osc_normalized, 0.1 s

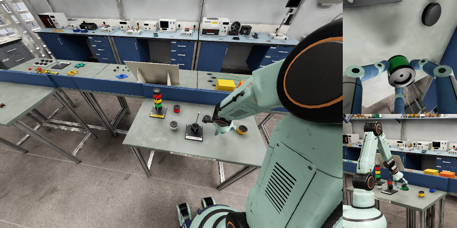R 387 -176 941, 26 -43 -86, 45 -74 51, 44, tips 0 -30 145, 27 14 145, -27 14 145. Base. Camera 52 195 1501, 66 -13 -74, -19 -98 0

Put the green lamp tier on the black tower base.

[0.017, 0.051, 0.139, 0.004, 0.010, 0.042, 0.59, 0.000, 0.000, 0.000, 0.000, 0.000, 0.000, 0.000, 0.000, 0.000, 0.000, 0.000, 0.000]
